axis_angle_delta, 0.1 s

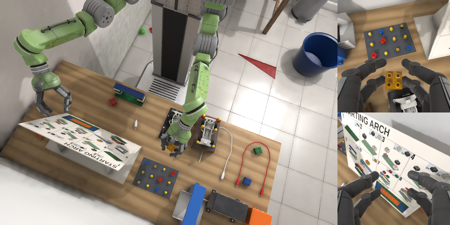R 643 -232 255, 55 42 -72, 60 -80 0, 50, tips 18 -33 147, 18 33 147, -18 33 147, -18 -33 147. L 598 231 129, 53 -14 -84, -26 -96 -1, 26, tips 18 21 147, 18 -21 147, -18 -22 147, -18 22 147. Base. Camera 784 248 1088, -33 -8 -94, -36 93 5

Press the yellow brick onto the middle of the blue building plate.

right position: 0.0 0.0 0.0; thumb: 0.0 0.0 0.0; index: 0.0 0.0 0.0; middle: 0.0 0.0 0.0; ring: 0.0 0.1 0.0
left position: -1.4 -4.4 -0.1; rotation: -0.02 0.05 -1.00 9.5; gripper: 2.6; thumb: 0.0 0.0 0.0; index: 0.0 0.0 0.0; middle: 0.0 0.5 -0.1; ring: 0.0 -0.5 -0.1
